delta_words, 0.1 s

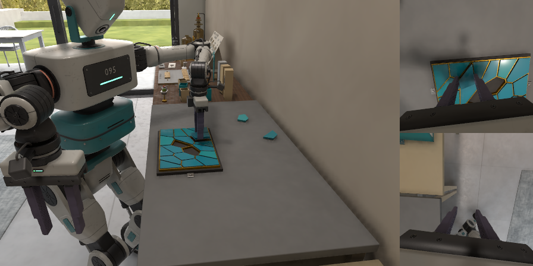R -279 427 429, 0 100 0, -100 0 -3, 55. L -5 519 1030, 0 100 0, 19 0 -98, 46. Base. Camera 568, 0 45 89, 100 0 0

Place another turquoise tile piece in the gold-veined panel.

L down 3 tipaway 0 close 10 B500500500
